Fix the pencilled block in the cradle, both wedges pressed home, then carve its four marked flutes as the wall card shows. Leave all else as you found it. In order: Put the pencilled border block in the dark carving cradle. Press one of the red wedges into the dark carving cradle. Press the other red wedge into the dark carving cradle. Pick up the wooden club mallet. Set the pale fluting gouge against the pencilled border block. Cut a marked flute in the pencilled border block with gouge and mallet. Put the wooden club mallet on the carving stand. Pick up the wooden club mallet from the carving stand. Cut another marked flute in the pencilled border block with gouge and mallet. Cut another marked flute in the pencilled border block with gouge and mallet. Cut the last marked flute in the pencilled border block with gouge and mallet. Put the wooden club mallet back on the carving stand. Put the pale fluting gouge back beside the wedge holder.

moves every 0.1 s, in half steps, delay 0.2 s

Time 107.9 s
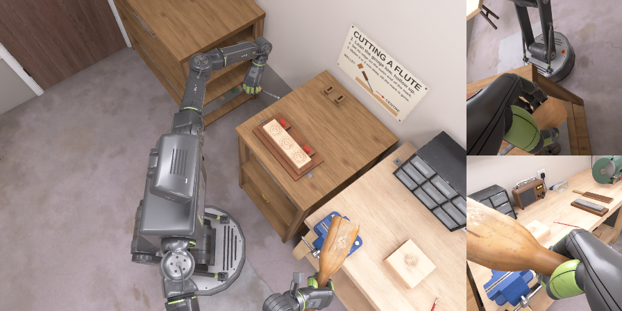C565 R562780280523571567594501467000t515544621i521550625m505541620r489544618l473550608e476771204 L507834495510598519547478586033t516477624i522429625m504430625r488434622l472433609e456770468

B505457567
B504461560
B504467552
B503472544
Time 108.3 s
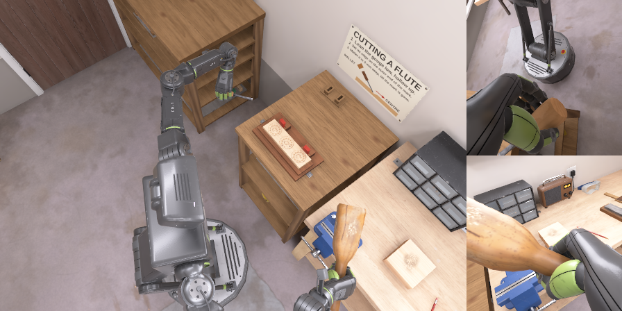C565 R575780288508571570599501488000t515544621i521550625m505541620r489544618l473550608e507771194 L475834485506598521527478594033t516477624i522429625m504430625r488434622l472433609e430770448

B502479533
B501485523
B501492513
hold
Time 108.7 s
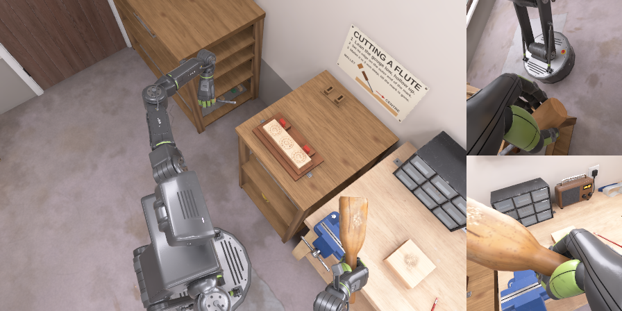C565 R582780293498571571600501502000t515544621i521550625m505541620r489544618l473550608e527771192 L456834476503598522514478596033t516477624i522429625m504430625r488434622l472433609e417770433

hold
hold
Lt501458482i498525491
hold
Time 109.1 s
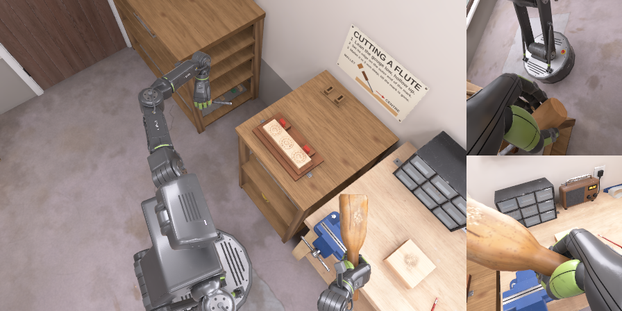C565 R583780295497571571600500504000t515544621i521550625m505541620r489544618l473550608e530771192 L453834475502598522512478597033t516477624i522429625m504430625r488434622l472433609e414770431

hold
L507494492500502496500
L519490490499502489500
L540486481499504482500
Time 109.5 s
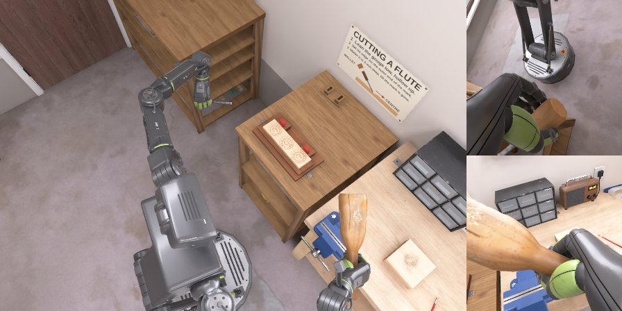C565 R583780295497571570600500504000t515544621i521550625m505541620r489544618l473550608e530771192 L453834475502598522512478597033t516477624i520429625m504430625r487434622l472433609e414770431

L556482472497508474500
L569478467496510468500
L577476465496510463500
L582476463498512462500
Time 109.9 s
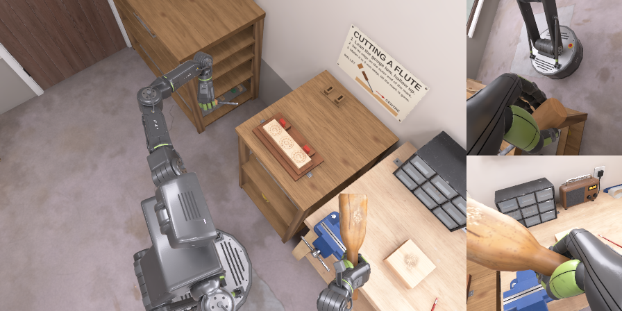C565 R583780295497571570600500504000t515544621i521550625m505541620r489544618l473550608e530771192 L462832471515597520513478597033t516477624i520429625m504430625r487434622l472433609e413768430

L582476463498512462500
L578474463495510462500
L571472459494508464500
L568464454494508464500
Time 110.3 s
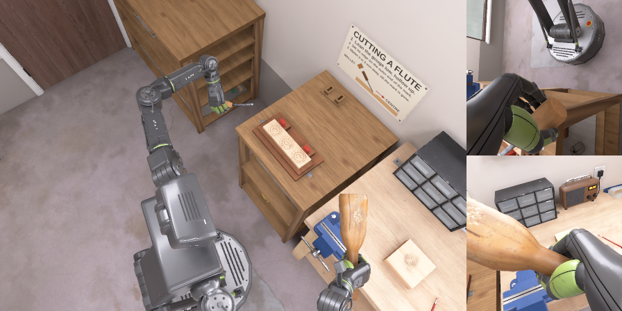C565 R583780295497571570600500504000t515544621i521550625m505541620r489544618l473550608e530771192 L480827463541590516515476596033t516477624i520429625m504430625r487434622l472433609e413767430

L569454451492506464500t500459483
L567448448491504462500
L566446446491504462500
L565444444489504463500
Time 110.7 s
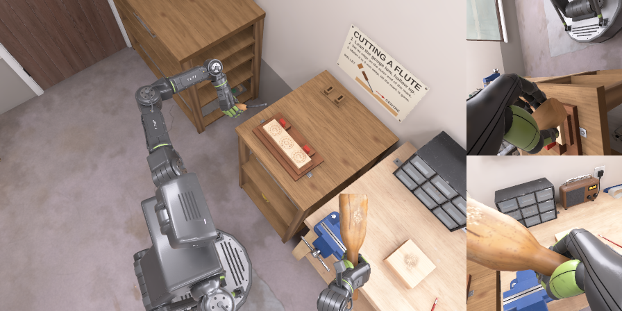C565 R583780295497571570600500504000t515544621i521550625m505541620r489544618l473550608e530771192 L497820454564576509514478597033t516477624i520429625m504430625r487434622l472433609e413766430

L563444443489504463500
L558438444486502462500
L555432441485500463500
L548426438483498464500
